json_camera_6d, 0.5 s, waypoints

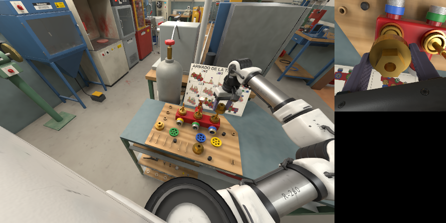R 289 -19 605, 0 70 71, -100 5 -4, 57. Base. Camera 598, 0 -69 -72
{"arm": {"position": [0.289, -0.019, 0.605], "rotation": [0.061, 0.711, -0.700, -0.998, 0.046, -0.041], "gripper": 0.057}, "base": [0.000, 0.000, 0.000]}

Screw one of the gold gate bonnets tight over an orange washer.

{"arm": {"position": [0.288, -0.004, 0.623], "rotation": [0.060, 0.714, -0.698, -0.998, 0.045, -0.040], "gripper": 0.051}, "base": [0.000, 0.000, 0.000]}
